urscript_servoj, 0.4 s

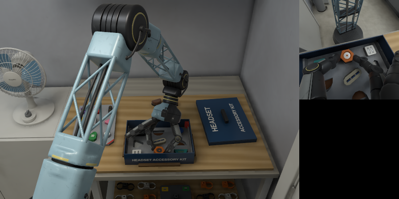R joints 33 49 -8 95 4 77 -102, 470 -335 66, -53 39 -76, 53 85 6, 35, tips 0 -38 175, 30 126 155, 0 20 177, -30 126 156. Torso joints 534. Base. Camera -302 -151 943, 77 -15 -63, -22 -98 -3
servoj([0.5686, 0.8544, -0.1444, 1.6605, 0.0631, 1.3475, -1.7740])
rq_move(196)
set_thumb([0.000, -0.038, 0.175])
set_index([0.030, 0.126, 0.155])
set_middle([0.000, 0.020, 0.177])
set_ring([-0.030, 0.126, 0.156])
set_torso([0.534])
set_base([0.000, 0.000, 0.0000])

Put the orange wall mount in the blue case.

servoj([0.5701, 0.8627, -0.1422, 1.6608, 0.0648, 1.3337, -1.7742])
rq_move(221)
set_thumb([0.000, -0.035, 0.174])
set_middle([0.000, 0.014, 0.176])
set_ring([-0.030, 0.128, 0.154])
set_base([0.000, 0.000, 0.0002])
